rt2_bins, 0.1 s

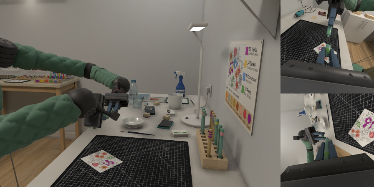R 714 -1 192, -2 88 -47, 1 -47 -88, 12. L 707 114 160, 2 -90 -43, -100 -2 0, 15. Base. Camera 997 -750 457, -18 96 -22, 98 19 0

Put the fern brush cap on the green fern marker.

0 128 131 128 134 128 128 254 128 128 128 128 128 128 254 128 128 128
